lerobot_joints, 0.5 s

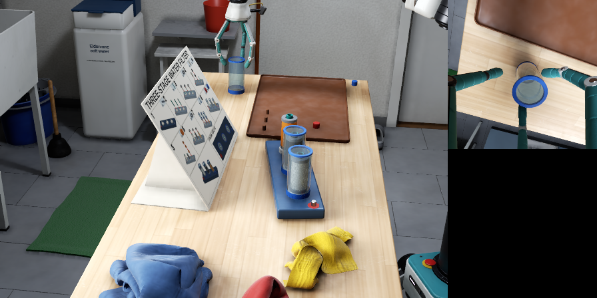R joints 114 61 -116 52 -77 88 108, 613 -566 924, 0 0 -100, 49 87 0, 74, tips 0 -44 199, 37 22 199, -37 22 199. Torso joints 281. Base. Camera 1021 1438 1642, -16 -88 -46, -98 18 0
{"j1.pos": 114.4, "j2.pos": 60.8, "j3.pos": -116.3, "j4.pos": 51.8, "j5.pos": -77.3, "j6.pos": 88.1, "j7.pos": 108.1, "grip.pos": 42, "thumb_x.pos": 0.0, "thumb_y.pos": -43.9, "thumb_z.pos": 199.4, "index_x.pos": 36.5, "index_y.pos": 22.0, "index_z.pos": 199.1, "middle_x.pos": -37.2, "middle_y.pos": 21.8, "middle_z.pos": 199.1, "t1.pos": 281.2, "forward.pos": 0.0, "left.pos": 0.0, "turn_left.pos": 0.0}

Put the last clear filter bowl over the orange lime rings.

{"j1.pos": 114.1, "j2.pos": 59.6, "j3.pos": -115.9, "j4.pos": 52.1, "j5.pos": -77.0, "j6.pos": 88.3, "j7.pos": 109.7, "grip.pos": 43, "thumb_x.pos": 0.0, "thumb_y.pos": -44.1, "thumb_z.pos": 200.0, "index_x.pos": 37.5, "index_y.pos": 22.2, "index_z.pos": 199.8, "middle_x.pos": -38.3, "middle_y.pos": 22.4, "middle_z.pos": 199.9, "t1.pos": 281.2, "forward.pos": -0.1, "left.pos": -0.1, "turn_left.pos": 0.0}
